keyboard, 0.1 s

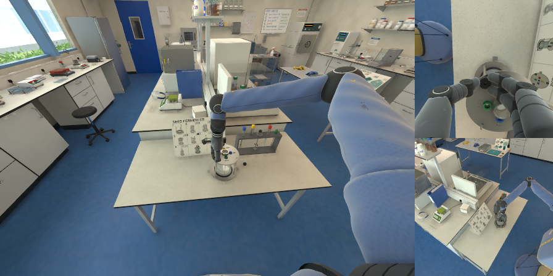R 51 643 571, 0 100 0, -11 0 99, 14, tips 0 -20 176, 15 17 177, -15 18 178. Base. Camera 1645, 0 65 76, 100 0 0

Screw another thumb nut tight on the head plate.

> z4 thumb 0 -2 0 index 0 2 0 middle 0 2 0
